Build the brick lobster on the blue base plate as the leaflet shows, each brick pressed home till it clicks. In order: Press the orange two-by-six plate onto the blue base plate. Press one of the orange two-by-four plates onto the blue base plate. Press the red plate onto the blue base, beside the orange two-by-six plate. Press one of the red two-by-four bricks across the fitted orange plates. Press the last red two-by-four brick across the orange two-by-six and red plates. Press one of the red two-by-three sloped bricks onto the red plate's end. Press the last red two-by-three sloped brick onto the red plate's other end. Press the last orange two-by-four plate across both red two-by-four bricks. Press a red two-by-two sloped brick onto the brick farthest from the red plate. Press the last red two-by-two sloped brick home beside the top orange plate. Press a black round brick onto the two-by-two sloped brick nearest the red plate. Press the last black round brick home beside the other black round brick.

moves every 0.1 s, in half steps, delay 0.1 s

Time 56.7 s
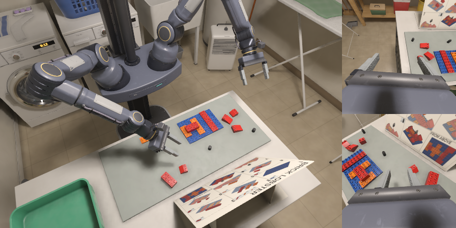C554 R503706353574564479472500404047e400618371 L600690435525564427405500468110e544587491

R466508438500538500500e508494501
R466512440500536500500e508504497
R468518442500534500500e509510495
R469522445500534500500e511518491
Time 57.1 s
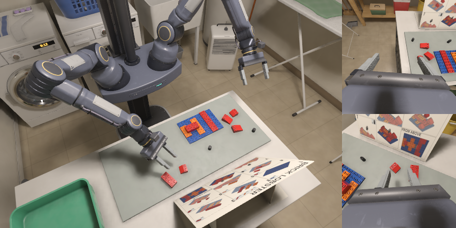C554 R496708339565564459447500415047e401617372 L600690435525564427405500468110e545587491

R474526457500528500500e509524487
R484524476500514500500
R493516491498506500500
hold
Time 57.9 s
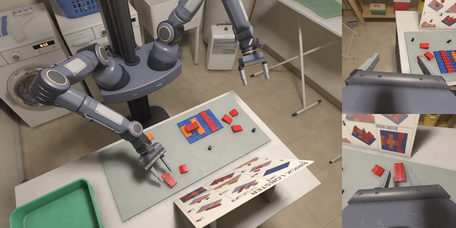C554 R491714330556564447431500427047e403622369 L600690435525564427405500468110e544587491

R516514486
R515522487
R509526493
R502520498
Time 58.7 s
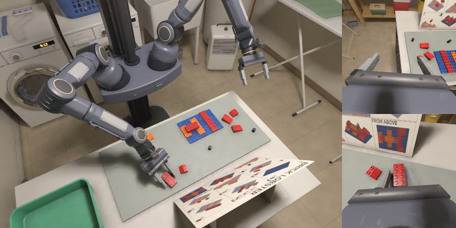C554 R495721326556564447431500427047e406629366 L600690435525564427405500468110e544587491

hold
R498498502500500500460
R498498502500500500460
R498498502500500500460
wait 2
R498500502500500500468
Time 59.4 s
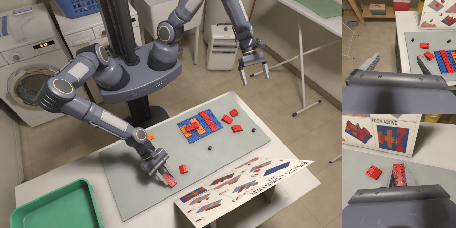C554 R494721327556564447431500427032e406629366 L600690435525564427405500468110e544587491

hold
hold
R500490502
R501474506500498500500
R512458523500488500500
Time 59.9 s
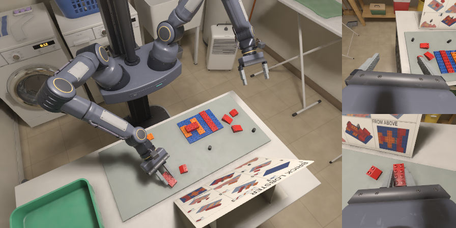C554 R494720327556564447431500428030e406628366 L600690435525564427405500468110e544587491

R529452551500476500500
R541456569500466500500
R546466577500462500500
R544476577500462498500
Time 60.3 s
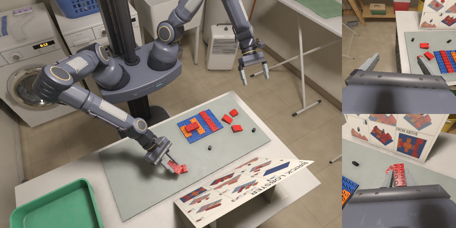C554 R500711336563565457444500417030e406620370 L600690435525564427405500468110e544587491

R544480577500462498500
R545484575500462500500
R546486579500462500500
R544488577500462500500
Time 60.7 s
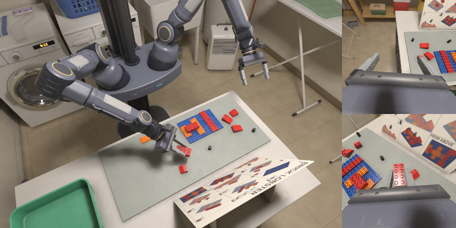C554 R511707353573564477470500405030e409617371 L600690435525564427405500468110e544587491

R544490577500462500500
R544492577500462500500
R542496579500462498500
R542496579500462498500
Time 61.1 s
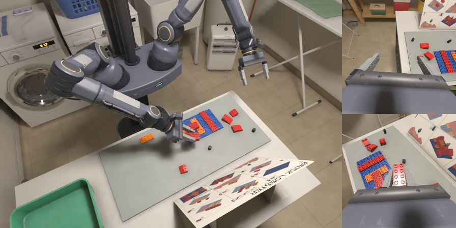C554 R521705370576565498498500400030e416616372 L600690435525564427405500468110e544587491

R542498577500462500500
R544500577500462500500
R542504577500464500500e550522501
R537520568500468500500e549534497
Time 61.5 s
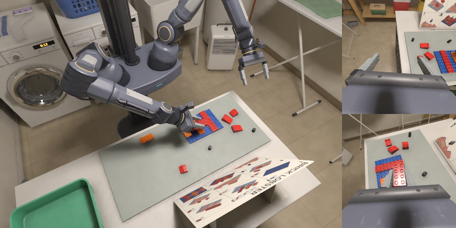C554 R532705389573564523530500405030e426618372 L600690435525564427405500468110e544587491

R527540553502474500500
R517546534502484498500
R505538515500494498500
R498522502
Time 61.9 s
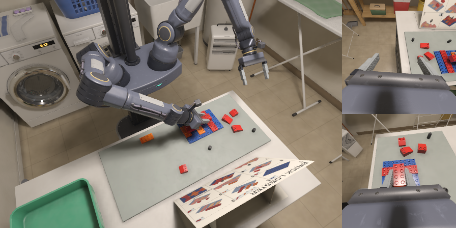C554 R538712398568564535545501411030e435627371 L600690435525564427405500468110e544587491

hold
hold
hold
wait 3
R494500499
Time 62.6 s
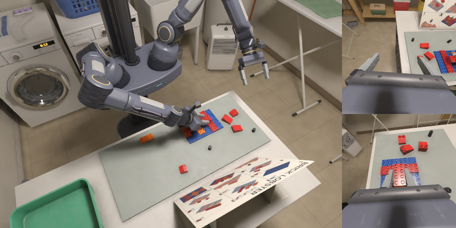C554 R538715399568564535545500411030e436630370 L600690435525564427405500468110e544587491

R490500497
R492500497500498500500
R496502500
R498504500
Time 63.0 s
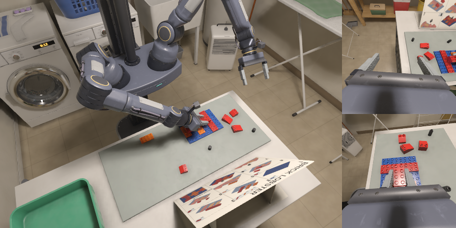C554 R537716398568564535546500411030e435630370 L600690435525564427405500468110e544587491

R498506500
R498508500
R496512502500502502500
R498514502
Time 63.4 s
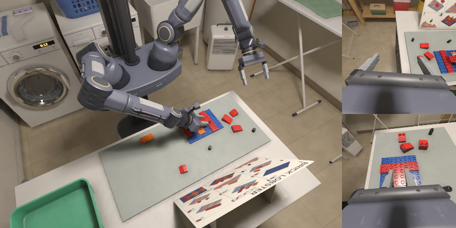C554 R537717398568564536546500411030e435631370 L600690435525564427405500468110e544587491

R498516502500500502500
R496512502
hold
R496506502
R496502502
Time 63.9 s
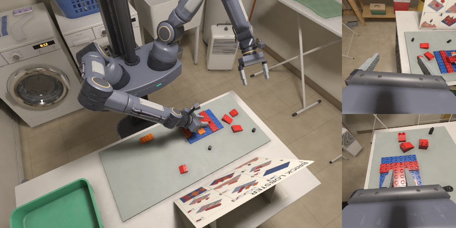C554 R537718398568564535546500411030e435632369 L600690435525564427405500468110e545587491

R496500502
hold
hold
R498500502500500502517
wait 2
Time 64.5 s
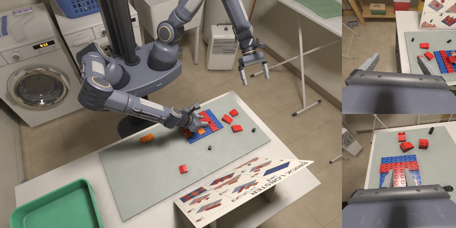C554 R537718398568564535546500411030e435632370 L600690435525564427405500468110e544587491

hold
hold
R498498500
R496490500
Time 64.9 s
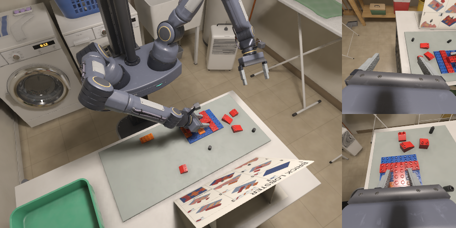C554 R537718398568565535546501411047e436631370 L600690435525564427405500468110e544587491

R498476500
R506464499500502498500
R523456494500504498500
R548464487500510498500
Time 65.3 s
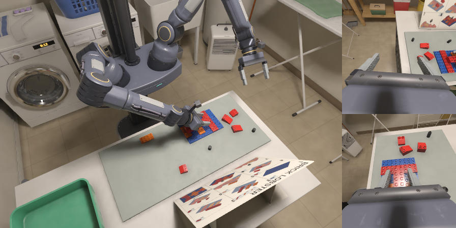C554 R537713398568564535545500411047e435628371 L600690435525564427405500468110e544587491

R572484479500516498500
R587500477500518498500
R595506476500518496500
R587510475500518496500
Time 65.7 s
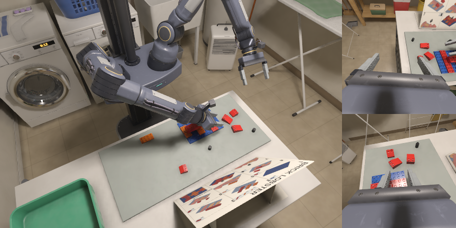C554 R555709393573563527535500406047e446627376 L600690435525564427405500468110e544587491

R577514476500518496500
R558516482500514498500
R531516491500508498500
R510510497
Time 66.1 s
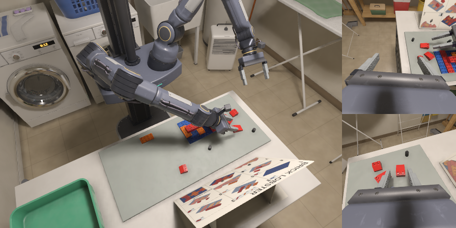C554 R571713389576562520525500403047e459633382 L600690435525564427405500468110e544587491

R500504498
hold
hold
R510506503
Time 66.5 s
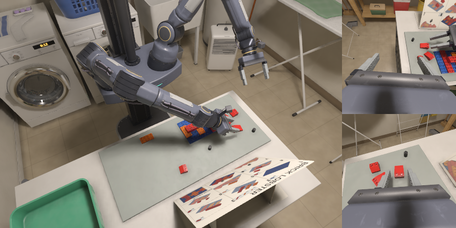C554 R571714388577561519524500403047e460635382 L600690435525564427405500468110e544587491

R519514506
R519522506
R512524503
R504520502
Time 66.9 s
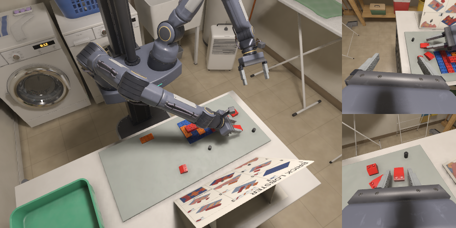C554 R575718389577561519524500403047e464639384 L600690435525564427405500468110e544587491

R498510500
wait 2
R498498502
hold
R498498502500500500460
R498498502500500500460
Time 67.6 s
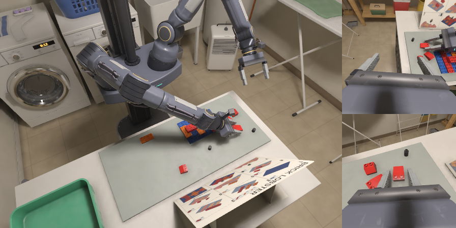C554 R576720389577561519524500403047e465642384 L600690435525564427405500468110e544587491

R498498502498500500460
hold
R498496500500500500460
hold
hold
